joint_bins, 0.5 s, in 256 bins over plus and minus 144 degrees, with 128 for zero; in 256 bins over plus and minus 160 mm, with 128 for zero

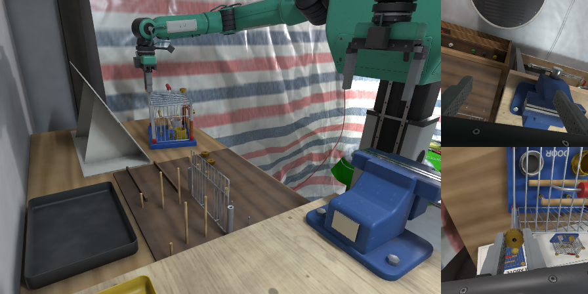R joints 28 81 -33 87 -97 85 -167, 492 -652 172, 1 0 -100, 19 98 0, 23. L joints 86 34 -81 142 -87 97 -72, 323 100 283, 0 0 -100, 0 100 0, 110. Torso joints 751. Base. Camera 911 373 387, -55 -74 -39, -81 59 2

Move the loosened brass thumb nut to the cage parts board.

128 128 129 128 127 129 178 89 128 128 128 128 128 128 128 255 128 128 128 128
